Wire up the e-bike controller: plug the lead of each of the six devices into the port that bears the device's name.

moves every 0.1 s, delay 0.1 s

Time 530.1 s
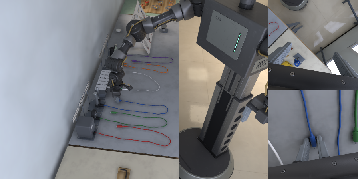C543 R476775513500600500489500401015e504673556 L605658367500600500550500413110e666574381

hold
hold
R500491502
R500479505
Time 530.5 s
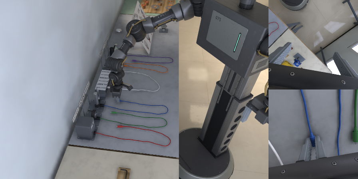C543 R476775513500600500489500401012e504673556 L605658367500600500550500413110e666574381

R499466513
R498460521
R498466535
R498479546500501499500e498481544
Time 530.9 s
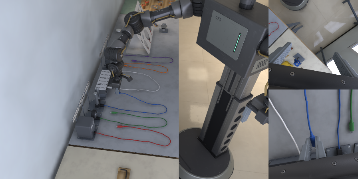C543 R476760519499600500490500401012e501665566 L605658367500600500550500413110e666574381

R497491552e503487546
R496497555e507493545
R497500554500501500500e509495542
R497501553e511494540
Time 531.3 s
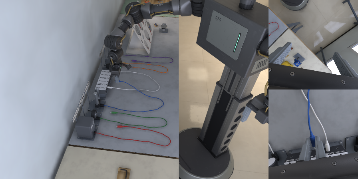C543 R474756542500600500488500401012e502659585 L605658367500600500550500413110e666575381

R497505549
R496510542
R494515526
R494517510
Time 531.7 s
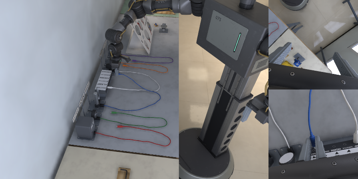C543 R472759562500600500488500401012e506658600 L605658367500600500550500413110e666574381

R496512500
hold
hold
hold
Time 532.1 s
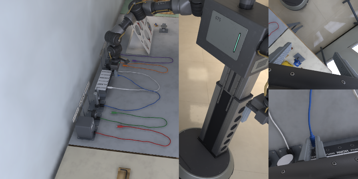C543 R470764562500600500488500401012e507661599 L605658367500600500550500413110e666574381

hold
hold
R496500501
R493500501
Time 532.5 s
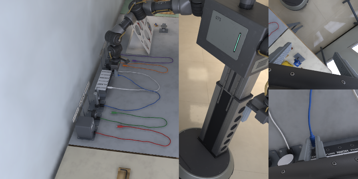C543 R470763563500600500488500401012e507661599 L605658367500600500550500413110e666574381

R492500501
R493500501
R492500502
R491500502
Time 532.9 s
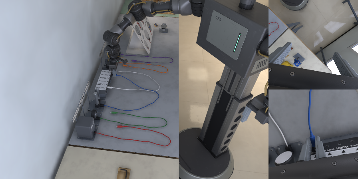C543 R467763563500600500488500401012e506661597 L605658367500600500550500413110e666574381

R489499502500500502500
R486500502501500503500
R483500502501501504500
R482500503501501505500
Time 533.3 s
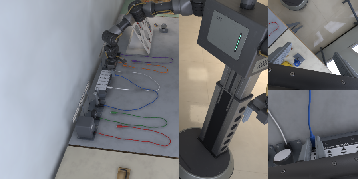C543 R465763563500600500488500401012e505662595 L606658367499600500550500413110e666574381

hold
R485499503500501504500
R490499502500501503500
R496499501500501501500
